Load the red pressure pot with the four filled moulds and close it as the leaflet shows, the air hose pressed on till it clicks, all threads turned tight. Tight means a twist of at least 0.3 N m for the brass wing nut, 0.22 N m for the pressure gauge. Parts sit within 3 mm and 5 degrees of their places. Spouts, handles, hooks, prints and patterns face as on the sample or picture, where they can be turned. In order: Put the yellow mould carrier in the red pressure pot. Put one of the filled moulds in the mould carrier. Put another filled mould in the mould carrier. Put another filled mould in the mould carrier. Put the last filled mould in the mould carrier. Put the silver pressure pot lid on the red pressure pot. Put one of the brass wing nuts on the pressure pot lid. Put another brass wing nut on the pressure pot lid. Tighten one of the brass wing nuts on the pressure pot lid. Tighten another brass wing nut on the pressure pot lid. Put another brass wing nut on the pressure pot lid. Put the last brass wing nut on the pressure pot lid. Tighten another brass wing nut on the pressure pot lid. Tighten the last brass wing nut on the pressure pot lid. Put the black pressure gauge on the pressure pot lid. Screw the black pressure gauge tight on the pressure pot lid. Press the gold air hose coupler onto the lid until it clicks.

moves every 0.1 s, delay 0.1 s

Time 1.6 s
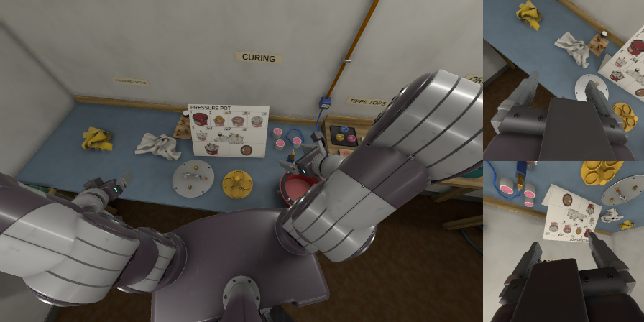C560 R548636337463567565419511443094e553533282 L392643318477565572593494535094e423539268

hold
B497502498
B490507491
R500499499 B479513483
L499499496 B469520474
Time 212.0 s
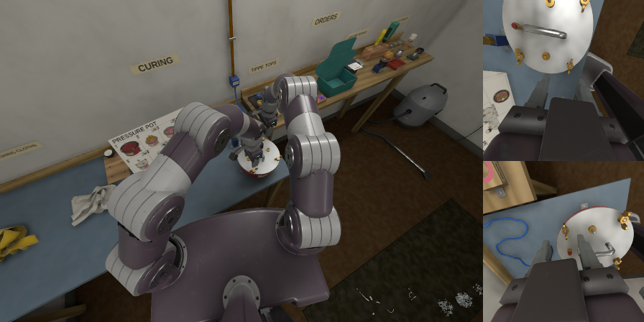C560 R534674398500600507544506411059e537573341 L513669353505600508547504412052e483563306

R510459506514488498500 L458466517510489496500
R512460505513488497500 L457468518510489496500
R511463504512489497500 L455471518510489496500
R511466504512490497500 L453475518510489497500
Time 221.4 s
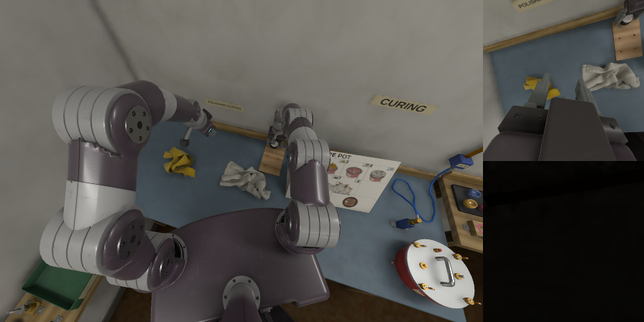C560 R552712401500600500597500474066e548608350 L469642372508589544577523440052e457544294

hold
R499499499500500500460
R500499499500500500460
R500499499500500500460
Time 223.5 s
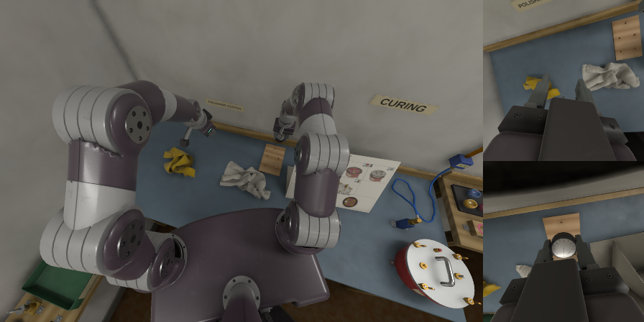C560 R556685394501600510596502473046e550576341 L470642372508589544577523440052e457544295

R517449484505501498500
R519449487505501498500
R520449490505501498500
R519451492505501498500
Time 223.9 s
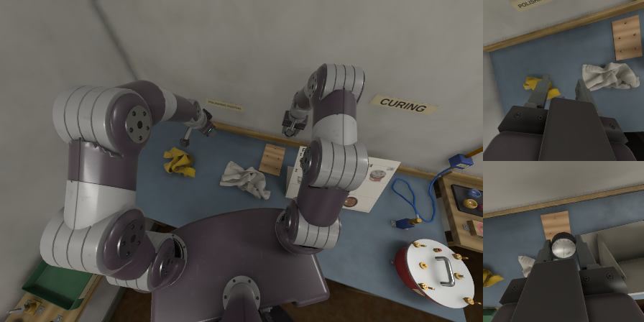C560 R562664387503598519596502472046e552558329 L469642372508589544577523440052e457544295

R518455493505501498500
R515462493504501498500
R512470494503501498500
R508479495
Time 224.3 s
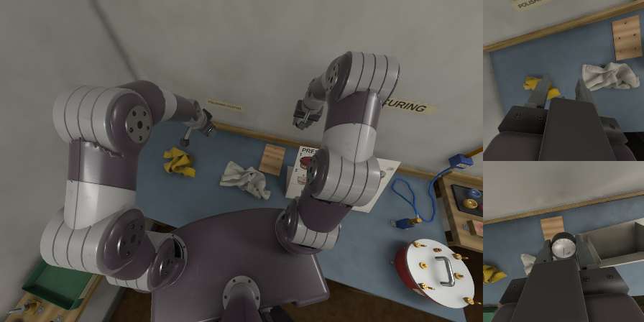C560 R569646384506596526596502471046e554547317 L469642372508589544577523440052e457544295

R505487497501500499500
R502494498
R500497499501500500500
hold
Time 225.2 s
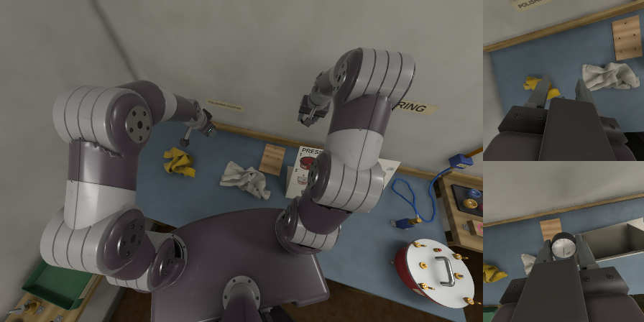C560 R572640383507596528596501471046e554544313 L469642372508589544577523440052e457544295

B484483476
B475475463
B466467451
B459462441
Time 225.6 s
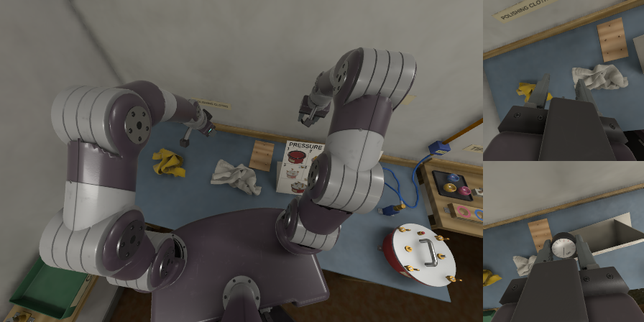C561 R573640382508596528596501471046e552543314 L470643371508589544577523440052e456544294

B455457435
B452455431
B450454429
B451456430
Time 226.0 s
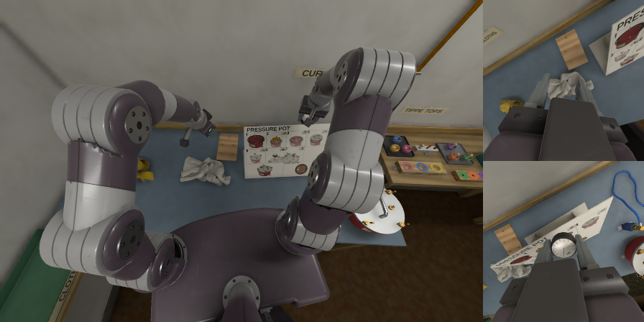C560 R572640382507596528596502471046e549543316 L469642372508589544576523440052e452544295

B454458434
B460462441
R496498499500500499500 B466467450
B473474460
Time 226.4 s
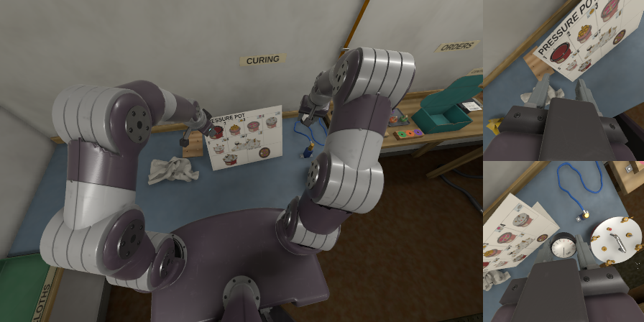C560 R571640383507596528596502471046e549543316 L469642372507589545576524440052e452544296

B482482473
B491491486
hold
hold
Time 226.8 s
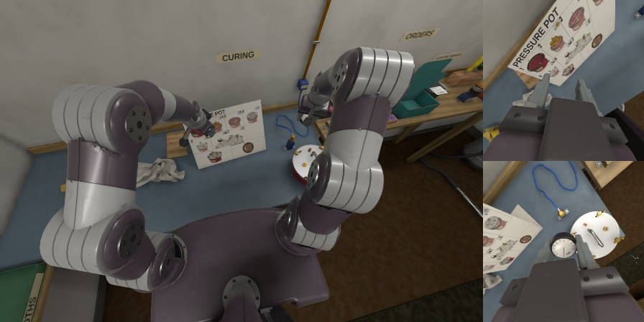C560 R571640383507596528596502471046e551543314 L468642373507589545576524440052e454545296

hold
hold
hold
hold
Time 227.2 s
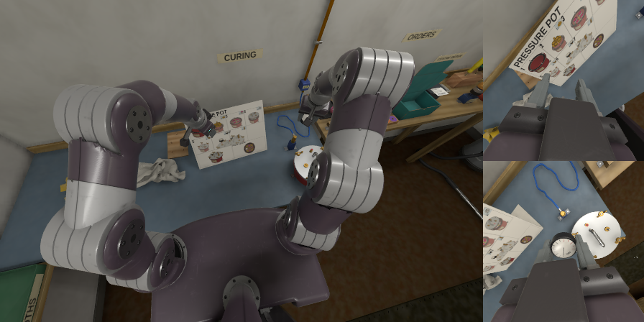C560 R572640383508596528596501471046e554544313 L470642372508589544577523440052e457545295

hold
hold
R501505494498500500500
R506512486496501500500
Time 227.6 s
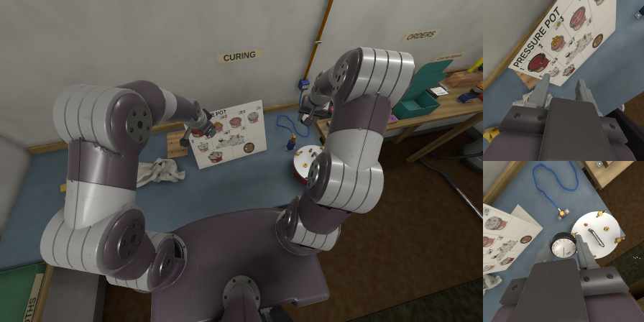C560 R572640383507596528596501471046e554543313 L469642372508589544577523440052e457545295

R512524474494501501500
R516533466492502502500
R518538461490502502500
R517540461489502502500
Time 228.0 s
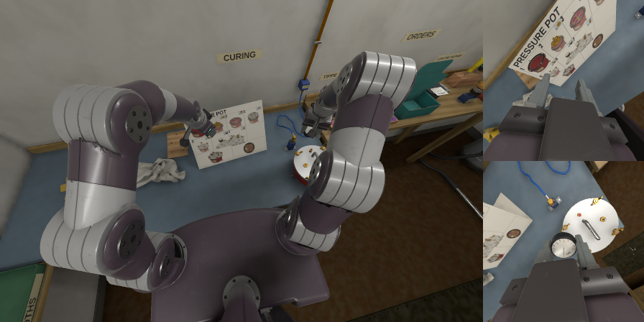C560 R577652372505598518595501469046e557546315 L469642372508589544577523440052e457544295

R514542465489502502500
R511542470490502503500
R507537479492502502500
R504530488495501502500
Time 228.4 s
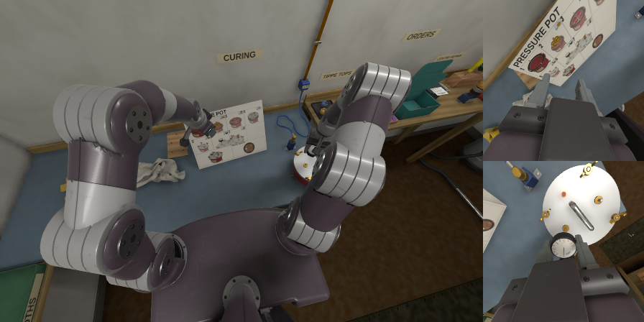C560 R583670359501600503594500466046e564554320 L469642372508589544577523440052e456545295

R501521495
R499512498
R498505499
R499501499500500500500
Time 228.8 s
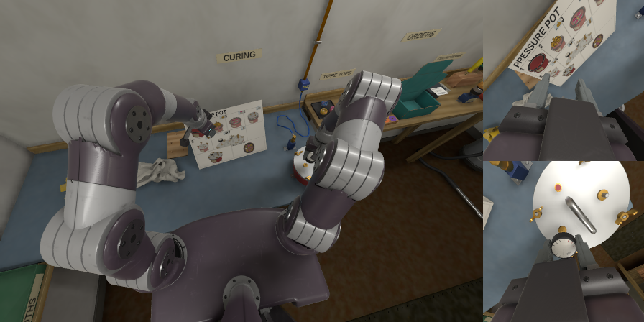C560 R583678357500600500594500466046e568561324 L469642372508589544577523440052e456544295

hold
R500498499
hold
hold
hold
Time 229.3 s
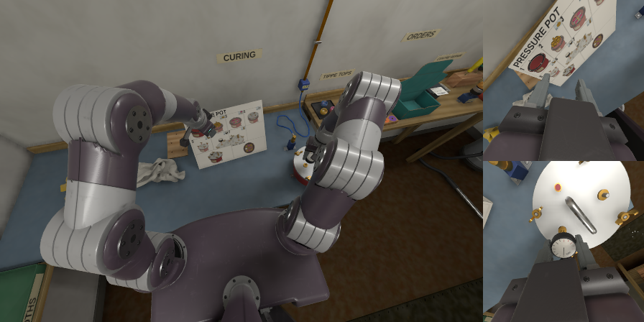C560 R584678357500600500594500466046e568561325 L469642372508589544577523440052e456544295

hold
R498504499
R497510500
R497513500
R498512499
R499510498
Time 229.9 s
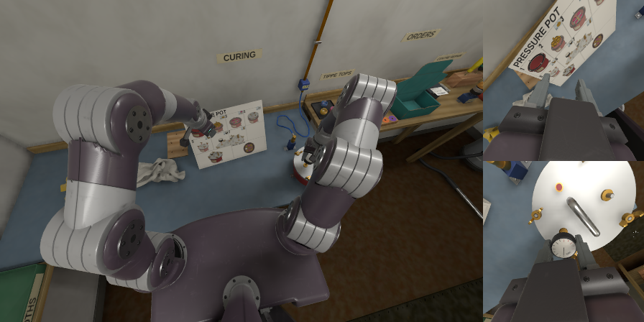C560 R583682357500600499594500466046e568564327 L469642372508589544577523440052e456545295

R499509498
R499507499
R499506499
hold
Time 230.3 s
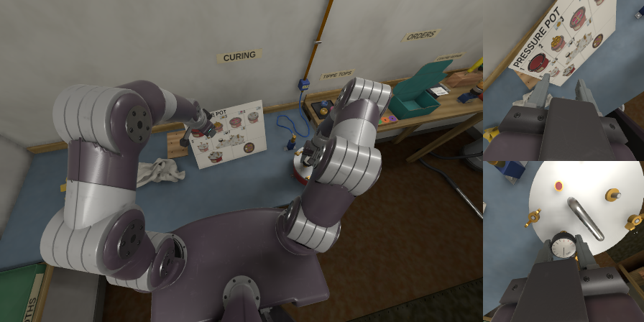C560 R583686357500600500594500466046e569567328 L469642372508589544577523440052e456544295

hold
hold
hold
R499501499500523500500
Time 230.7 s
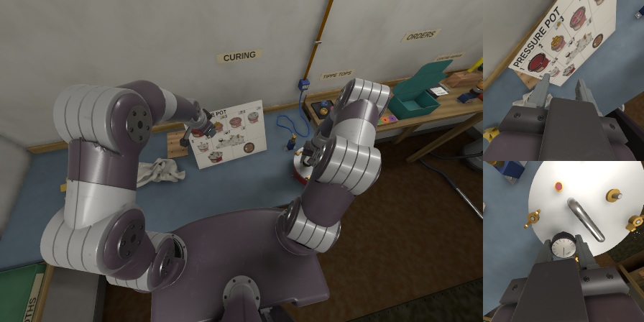C560 R583687358500600500594500466046e569568329 L469642372508589544577523440052e457545295

R499501499500546500500
R499500499500557500500
R499499499500559500500
R499499499500559500500
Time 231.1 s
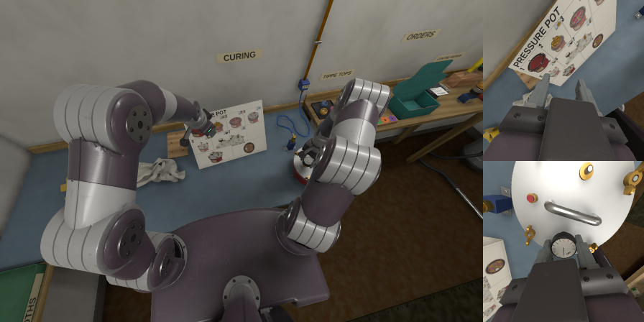C560 R583686358500600500556500417046e569568329 L469642372508589544577523440052e456545295

R499499499500558500500
R499499499500558500500
R499499499500558500500
R499499499500558500500
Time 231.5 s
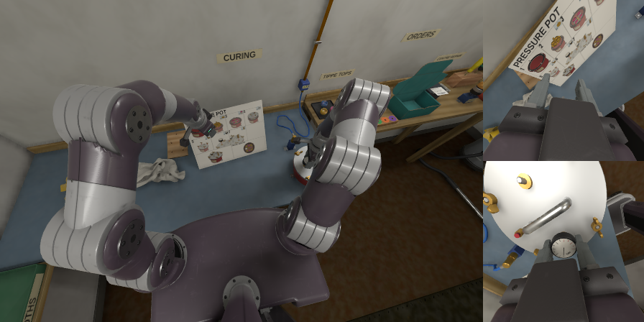C560 R583687357500600500476500403046e569568328 L469642372508589544577523440052e456544295

R499499499500558500500
R499499499500558500500
R499499499500558500500
R499499499500558500500
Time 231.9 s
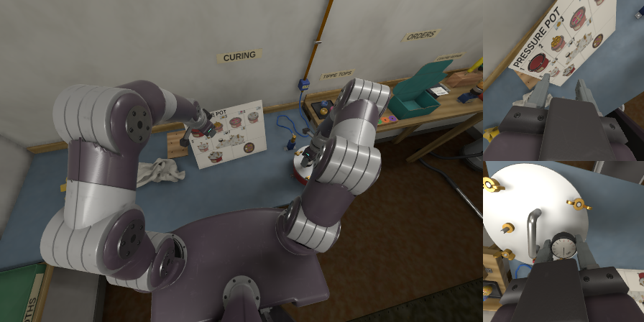C560 R583687357500600500412500453046e569568328 L469642372508589544577523440052e456545295

R499499499500555500500
R499498499500538500500
R499499499500519500511
R499499499500507500500
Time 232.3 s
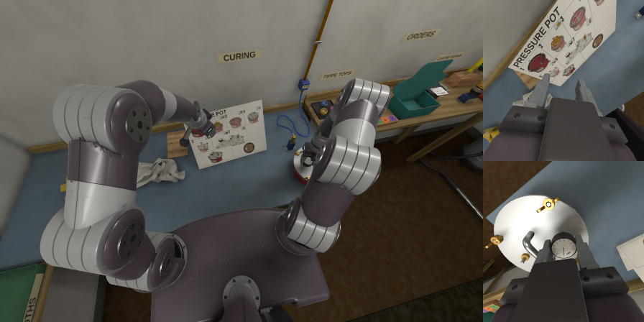C560 R583687357500600500401500516046e569568328 L469642372508589544577523440052e456544295

hold
hold
R500498499500496500500
R500498499500477500500
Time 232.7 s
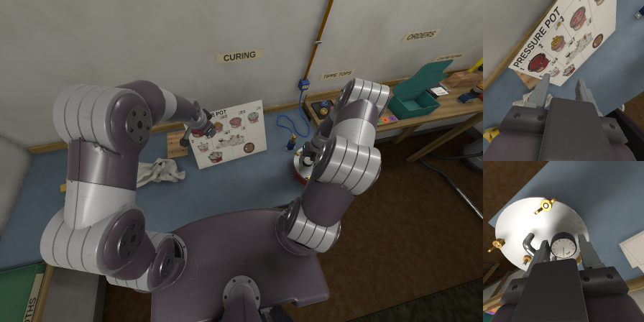C560 R583687357500600499402500519057e569568329 L469642372508589544577523440052e456544295

R499499499500457500500
R499499499500446500500
R499499499500443500500
R499499499500442500500
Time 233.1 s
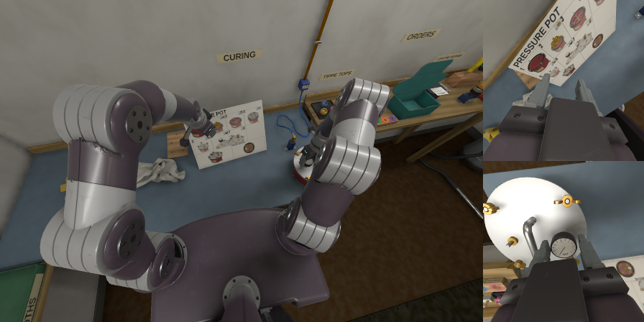C560 R583687358500600499409500459057e569568329 L469642372508589544577523440052e456544295

R499499499500443500500
R500499498500443500500
R500499498500443500500
R499499499500443500500
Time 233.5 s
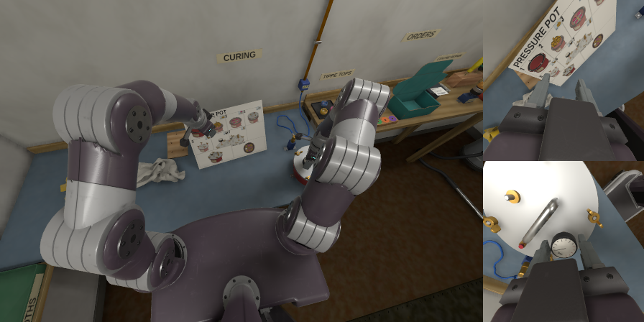C560 R583687357500600499468500405057e569568329 L469642372508589544577523440052e456544295

R499499499500443500500
R499499499500443500500
R499499499500444500500
R499498499500444500500
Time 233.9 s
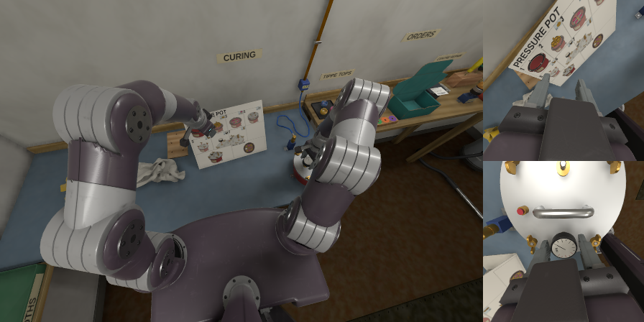C560 R583687357500600500548500412057e569568329 L469642372508589544577523440052e456544295

R500498499500443500500
R500499499500443500500
R499499499500443500500
R499499499500443500500
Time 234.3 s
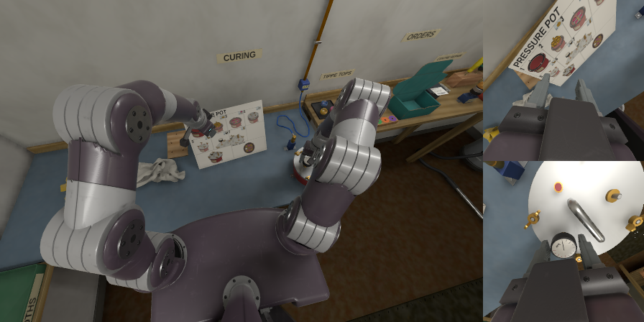C560 R583687358500600500597500475057e569568329 L469642372508589544577523440052e456544295

R499499499500443500500
R499499499500443500500
R499499499500443499500
R500499499500443499500
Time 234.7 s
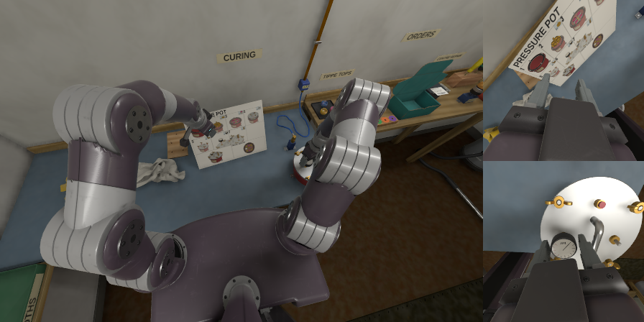C560 R583687358500600500584501554057e569568329 L469642372508589544577523440052e456544295

R499499498500444500500
R499498498500444500500
R499498499500443500500
R500499499500443500500
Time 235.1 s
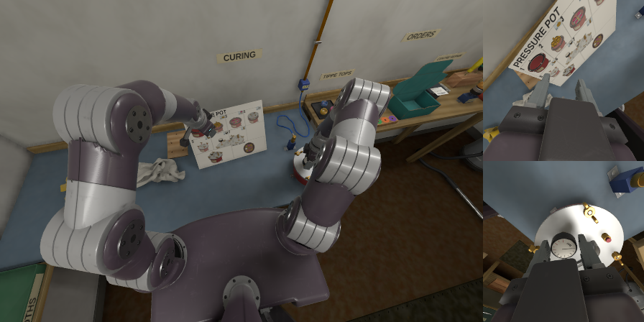C560 R583686357500600500518500598057e569568329 L469642372508589544577523440052e456544295

R500499499500446500500
R499499499500463500500
R499499499500482500500
R499499499500494500500
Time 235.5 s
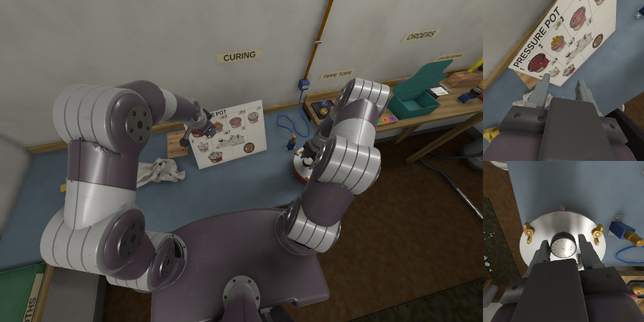C560 R583687358500600499456501590057e569568329 L469642372508589544577523440052e456544295

hold
hold
R499499499500500500460
R499499498500500500460
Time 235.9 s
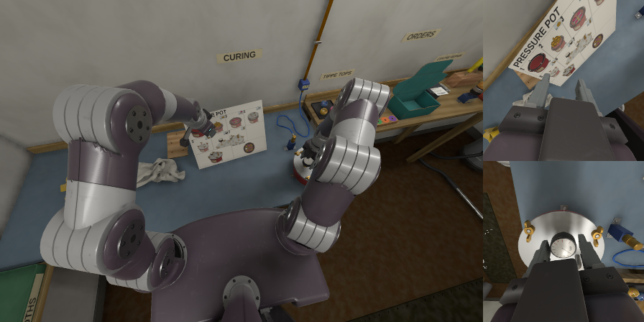C560 R583687358500600499453501588051e569568329 L469642372508589544577523440052e456544295

R500499499501500500490
R500499499501500500490
R500499500501500500490
hold
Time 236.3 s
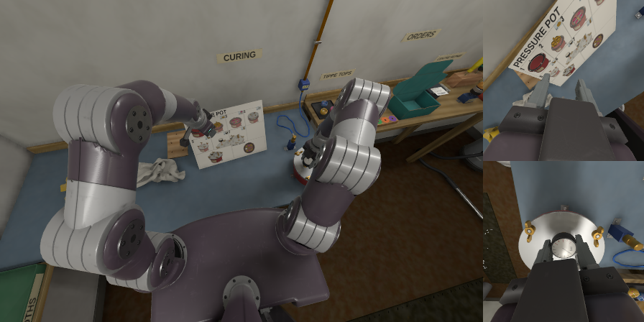C560 R583687357500600499453501588046e570568329 L469642372508589544577523440052e457545295

hold
hold
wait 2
R499499500501523500500
R499500500501546499500
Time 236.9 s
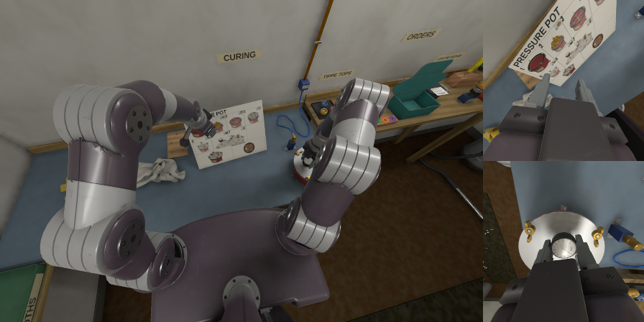C560 R583687357500600499455501589046e570568329 L469642372508589544577523440052e457545295

R500500499501557499500
R500500499501557499500
R500500499500557499500
R500500499500557499500
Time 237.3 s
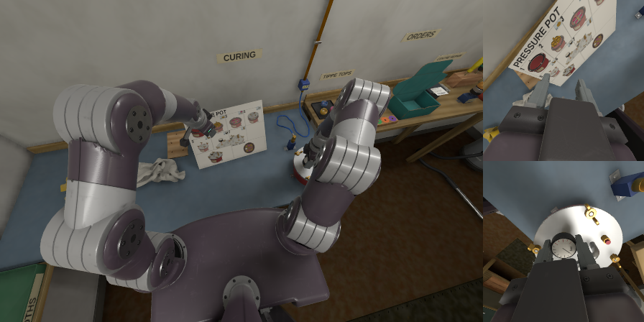C560 R583687357499600499533501595046e570568329 L469642372508589544577523440052e457545295

R500500499500558499500
R500500499500558499500
R500500499500557499500
R499500499500557499500
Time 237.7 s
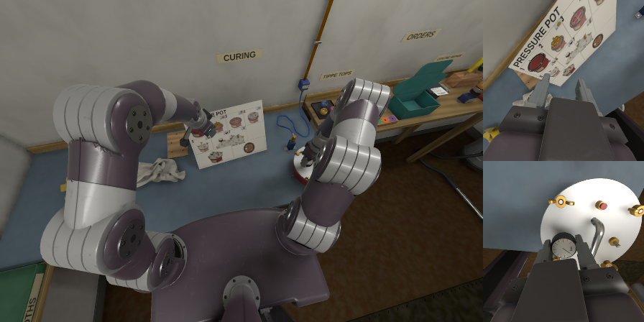C560 R583687358499600500592501540046e570568329 L469642372508589544577523440052e457545295

R499500499500557499500
R499500499499557499500
R499500499499557499500
R499499499499557500500
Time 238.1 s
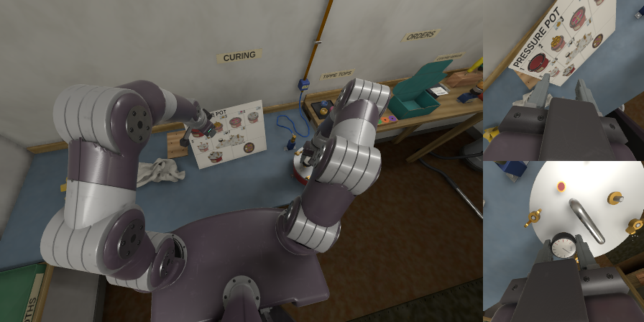C560 R583687358500600500592500460046e569568329 L469642372508589544577523440052e456545295

R499499499499557500500
R499499499499557500500
R499499499499557500500
R499499499499557500500
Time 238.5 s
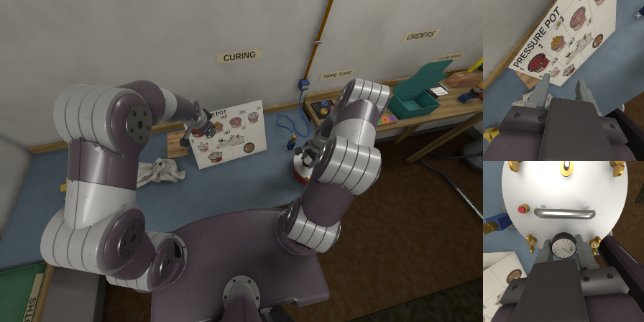C560 R583687358500600500533500406046e569568329 L469642372508589544577523440052e456545295

R499499499499557500500
R499499499500557500500
R499499499500558500500
R499499499500557501500
